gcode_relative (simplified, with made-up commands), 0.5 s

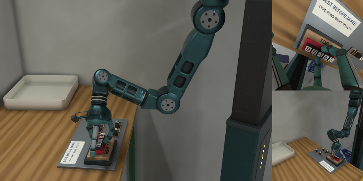R 370 253 74, 1 0 -100, 46 -89 0, 88, tips 0 -115 131, 18 10 152, -18 10 152. Base. Camera -365 1090 780, 51 -76 -41, -83 -56 -1

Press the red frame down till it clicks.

G91 G1 X0.1 Y-0.1 Z5.6 A-0.2 B-0.2 C0.0 S135.2
M100 (thumb) 0.0 46.9 21.5
M100 (index) 53.6 30.6 -5.0
M100 (middle) -56.5 32.5 -6.0
